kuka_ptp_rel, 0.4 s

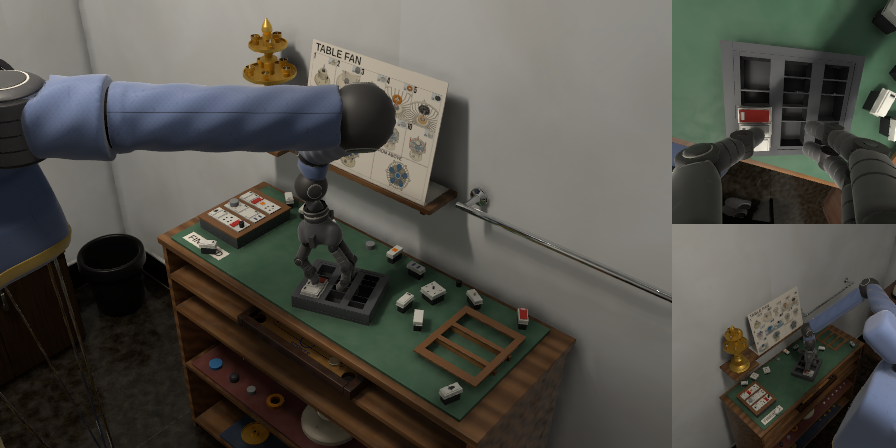R joints 88 45 -123 103 -62 -16 -142, 688 -355 86, 4 -14 -99, 33 -93 15, 51, tips 0 -37 177, 15 36 178, -15 37 178. Torso joints 913. Base. Camera -387 -1336 1238, 62 55 -56, 66 -75 -1

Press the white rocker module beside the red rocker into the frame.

PTP_REL {A1 0.45, A2 0.21, A3 0.18, A4 0.82, A5 -0.61, A6 -0.10, A7 0.59}
GRIP(60.0)
SET_thumb({thumb_x 0.0, thumb_y 0.0, thumb_z -0.3})
